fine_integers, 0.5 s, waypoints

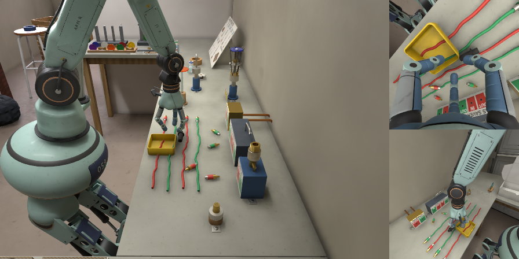R 279 156 77, 0 0 -100, 88 47 0, 42, tips 0 -30 146, 25 14 146, -25 14 147. Camera 459 -748 618, -9 85 -52, 99 11 0
27930,15584,7676,16161,26922,-22,4197,0,-2979,14643,2476,1436,14649,-2471,1431,14662

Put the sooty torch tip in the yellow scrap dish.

28982,17739,7534,27158,15899,0,4569,0,-3095,14608,2618,1531,14680,-2679,1534,14652
